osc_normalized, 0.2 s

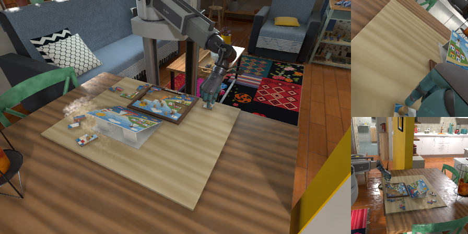R 461 477 40, 0 0 -100, 94 -35 0, 7, tips 14 29 122, 15 66 123, 6 36 87, -9 31 78, -19 32 70. Base. Camera 1255 635 596, -72 -30 -63, -39 92 0

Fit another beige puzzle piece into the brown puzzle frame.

[0.001, -0.001, -0.010, 0.004, -0.004, 0.007, 0.85, 0.000, 0.000, 0.000, 0.000, 0.000, 0.000, 0.000, 0.000, 0.000, 0.000, 0.000, 0.000, 0.000, 0.000, 0.000, 0.000, 0.000, 0.000]
